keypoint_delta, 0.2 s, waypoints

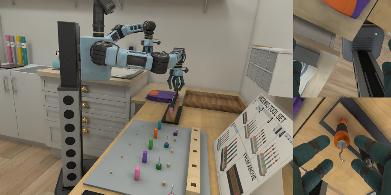R 204 322 1290, 0 100 0, 52 0 -86, 30, tips 18 -23 131, 19 23 131, -19 21 130, -19 -21 130. L 15 168 1511, 0 100 0, 21 0 -98, 112, tips 19 66 131, 19 -66 131, -19 -66 131, -19 66 131. Base. Camera 466, 2 29 96, 100 -6 0

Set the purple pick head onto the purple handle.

R500498501498499503503499495t500500500i500501500m500502501r500498501 L500500500 B500500500
